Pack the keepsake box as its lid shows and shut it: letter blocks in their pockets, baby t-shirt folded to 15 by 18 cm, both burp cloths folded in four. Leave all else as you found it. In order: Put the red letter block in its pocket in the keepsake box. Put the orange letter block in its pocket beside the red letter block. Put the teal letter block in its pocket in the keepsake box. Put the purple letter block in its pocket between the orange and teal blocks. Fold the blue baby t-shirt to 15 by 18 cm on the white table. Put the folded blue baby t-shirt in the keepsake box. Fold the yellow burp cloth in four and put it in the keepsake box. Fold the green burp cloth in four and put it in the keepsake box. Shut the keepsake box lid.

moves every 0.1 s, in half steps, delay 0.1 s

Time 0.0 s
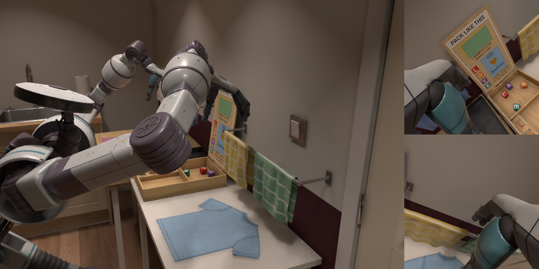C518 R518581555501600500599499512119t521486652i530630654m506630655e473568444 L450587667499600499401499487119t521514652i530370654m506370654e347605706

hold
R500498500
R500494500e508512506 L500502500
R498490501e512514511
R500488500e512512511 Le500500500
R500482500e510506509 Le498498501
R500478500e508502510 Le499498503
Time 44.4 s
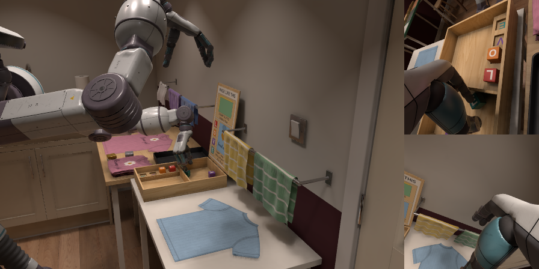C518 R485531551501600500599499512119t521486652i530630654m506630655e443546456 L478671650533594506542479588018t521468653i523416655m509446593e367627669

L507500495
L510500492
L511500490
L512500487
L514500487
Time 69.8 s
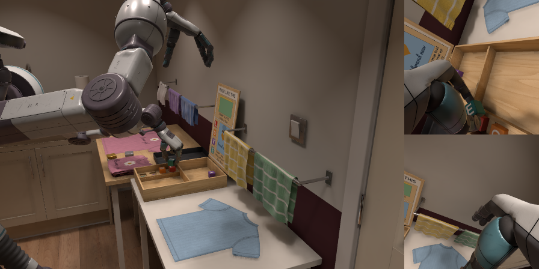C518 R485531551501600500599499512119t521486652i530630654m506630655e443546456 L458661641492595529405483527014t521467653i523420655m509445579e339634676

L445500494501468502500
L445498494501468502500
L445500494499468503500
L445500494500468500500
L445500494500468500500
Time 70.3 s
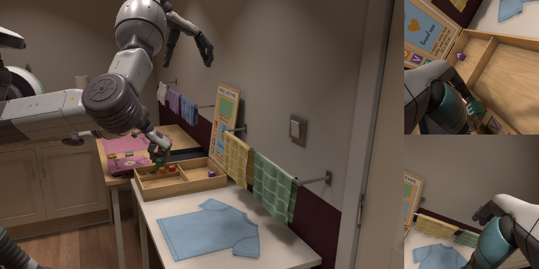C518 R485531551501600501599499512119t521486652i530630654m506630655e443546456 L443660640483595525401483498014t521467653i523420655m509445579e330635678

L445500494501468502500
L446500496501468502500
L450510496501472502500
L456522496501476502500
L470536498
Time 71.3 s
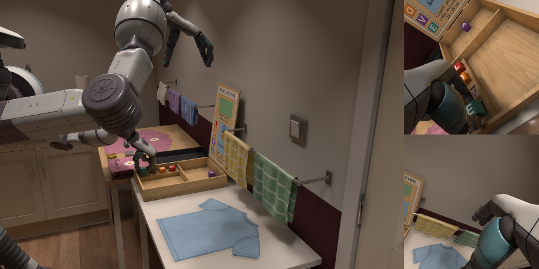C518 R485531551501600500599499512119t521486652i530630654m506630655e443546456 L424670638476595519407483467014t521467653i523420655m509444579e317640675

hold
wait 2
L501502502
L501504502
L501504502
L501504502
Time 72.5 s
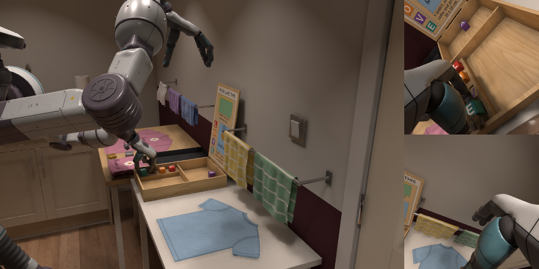C518 R485531551501600500599499512119t521486652i530630654m506630655e443546456 L424672638476595519407483467014t522467653i523420655m509444579e316640675

L500500500
hold
hold
hold
hold
hold
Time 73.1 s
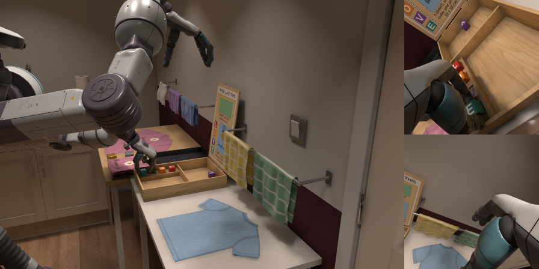C518 R485531551501600500599499512119t521486652i530630654m506630655e443546456 L424672638476595519407483467014t522466653i523420655m509444579e316641675

hold
L501500502499494503500
L501498502498490505500
L500500500498492505500
hold
L499502498
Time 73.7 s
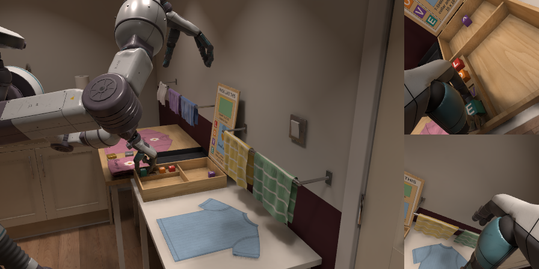C518 R485531551501600500599499512119t521486652i530630654m506630655e443546456 L424672639472595516410480463014t522466653i523420655m509444579e318642674

L500502500
L500504500
L500504500
L500504500
L500504500
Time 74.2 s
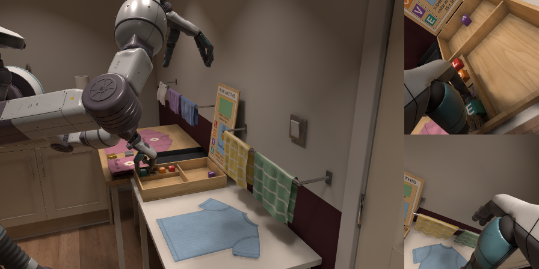C518 R485531551501600500599499512119t521486652i530630654m506630655e443546456 L424672639472595516410479463014t522466653i523420655m509444579e318642674

hold
L500500500
hold
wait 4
Lt500493499i501508498
Lt500497499i500503499
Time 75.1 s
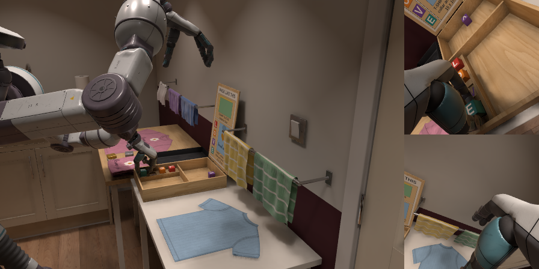C518 R485531551501600500599499512119t521486652i530630654m506630655e443546456 L424672639472595516410480463014t522466653i523420655m509444579e318642674

Lt500501500i500499500
L503500501
Li500499500
Lt501501500i500499500
L500500500t501502500i500498500
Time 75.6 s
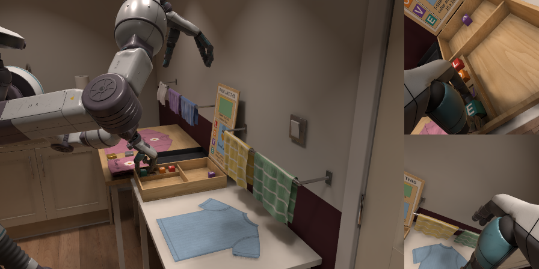C518 R485531551501600500599499512119t521486652i530630654m506630655e443546456 L425672639472595516410480463016t521468653i523419655m509444579e318642674

hold
Lt500502500
hold
L500498500
L502490499
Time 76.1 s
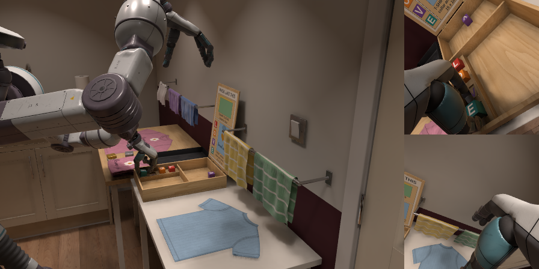C518 R485531551501600500599499512119t521486652i530630654m506630655e443546456 L425672639472595516410480463018t522469653i523418655m509444579e318642674

L501480497
L501474497m500500501
L501476497t500499500i500498500m500501506
L501486497m500502509
Lm500502509
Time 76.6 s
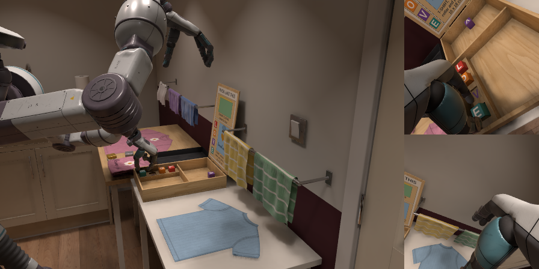C518 R485531551501600500599499512119t521486652i530630654m506630655e443546456 L425667638472595516409480463019t522470653i523417655m509445581e320641674

L500500500m499500507
Lm500500503
L502498499t499502501i499498500m500500503
L510488499502508499500t499504501i499496500m500500502
L522478497504516499500i499496500
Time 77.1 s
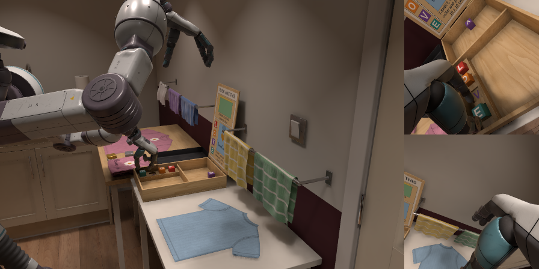C518 R485531551501600500599499512119t521486652i530630654m506630655e443546456 L425667638472595516410480463019t522469653i523415655m509446591e321641674

L535472496503524497500m500499501
L545474495504530494500
L549484496504534492500
L550494497504534492500
L549500500502534493500
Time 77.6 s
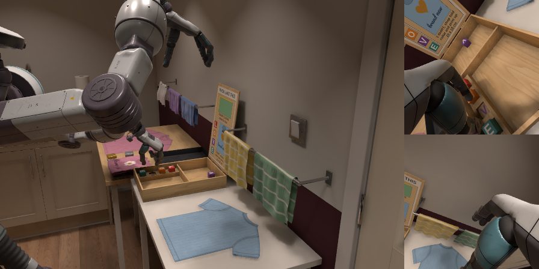C518 R485531551501600500599499512119t521486652i530630654m506630655e443546456 L435661637480595526403484483024t521473654i522411655m509446593e327638676

L549502500502534493500
L551502499501534491500
L551502499501534491500
L549502500504534492500
L549502500504534492500
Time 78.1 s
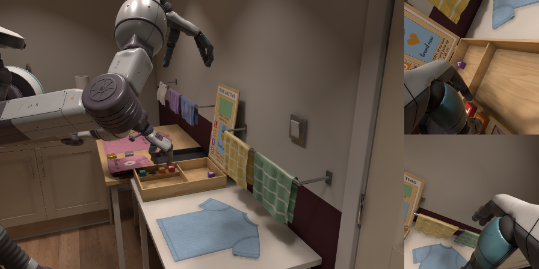C518 R485531551501600500599499512119t521486652i530630654m506630655e443546456 L449661637495595532401490514024t521473654i522411655m509445593e330635678

L551502499501534491500
L549502500502534493500
L549502502502534493500
L549502502502534493500
L551504501501534491500
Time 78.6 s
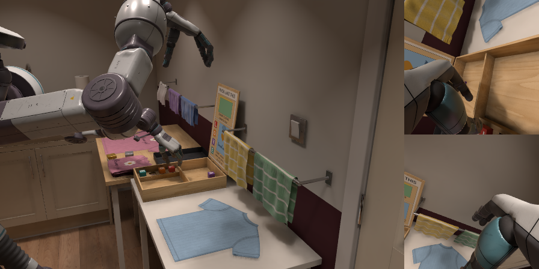C518 R485531551501600500599499512119t521486652i530630654m506630655e443546456 L463661637510593534410494543024t521473654i522411655m509445593e335632679

L551504501502534493500
L549502502504534492500
L549502502504534492500
L549502502502534493500
L549500502502534493500
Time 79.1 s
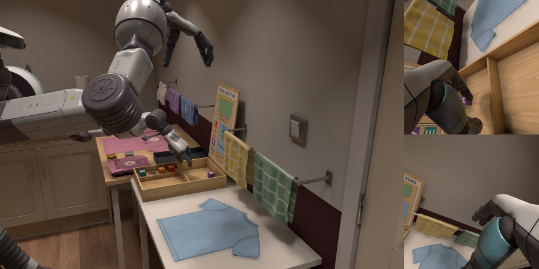C518 R485531551501600500599499512119t521486652i530630654m506630655e443546456 L477662637527591531427498569024t521473654i522411655m509445593e341630679

L549502502502534493500
L549504502504534492500
L549504502504532492500
L552504503502532495500
L551510501502532495500
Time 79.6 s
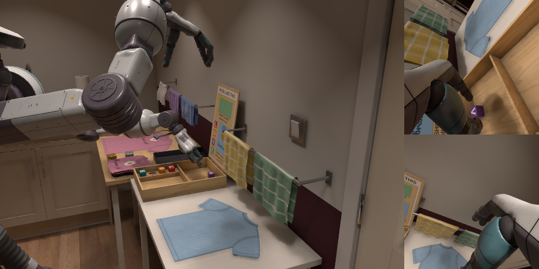C518 R485531551501600500599499512119t521486652i530630654m506630655e443546456 L490663637541588523452500588024t521473654i522411655m509445593e351629676

L547518503502530495500
L540530501503522497500
L536536500501516497500
L525536500500510500500
L517526500500506500500
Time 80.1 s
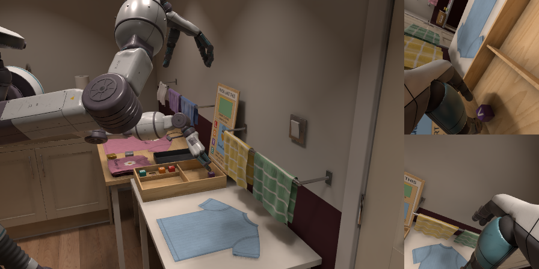C518 R485531551501600500599499512119t521486652i530630654m506630655e443546456 L502667637548587514472500596024t521473654i522411655m509445593e363630669

L509514501
hold
hold
hold
hold
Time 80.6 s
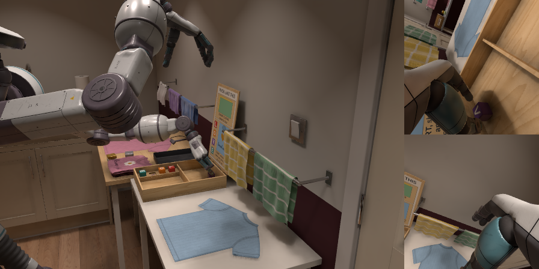C518 R485531551501600500599499512119t521486652i530630654m506630655e443546456 L505672637548587512476500597024t521473654i522411655m509445593e366631667

L502504499
L503508501
L505512502
L505512502
L504510501
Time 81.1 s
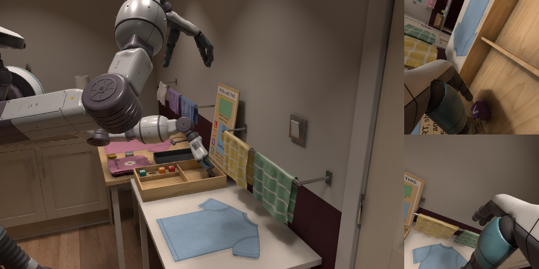C518 R485531551501600500599499512119t521486652i530630654m506630655e443546456 L506673638548587512476500597024t521473654i522411655m509445593e366632666

L503510501
L501512502
L501512502
L500512500
L500508500
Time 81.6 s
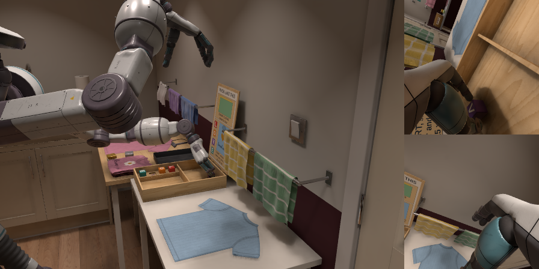C518 R485531551501600500599499512119t521486652i530630654m506630655e443546456 L506676638548587512476500597024t521473654i522411655m509445593e367633665

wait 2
Lt500497500i500502500
Lt500494500i500505500
Lt500493500i501506500
Lt500494500i501506500
Lt500495500i501506500
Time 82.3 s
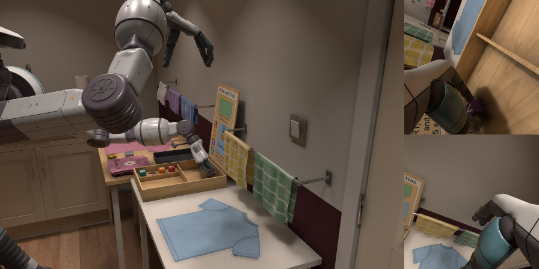C518 R485531551501600500599499512119t521486652i530630654m506630655e443546456 L506677638548587512476500597019t521469654i522414655m509445593e367633665

Lt500495500i501506500
Lt500496499i500504499
Lt501492498i501507498m500500497
Lt501488496i501511496m500501496
hold
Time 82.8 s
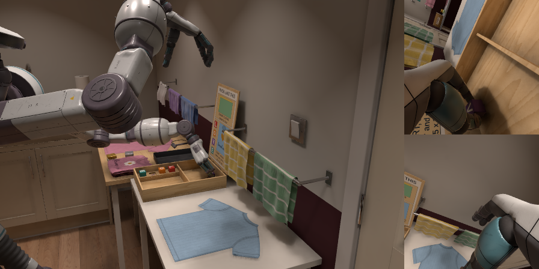C518 R485531551501600500599499512119t521486652i530630654m506630655e443546456 L506677638548587512476500597012t521465654i523418655m509445592e367633665

Lt501487497i502513497m500500496
Lm500500496
Lm500500496
Lm500500496
hold
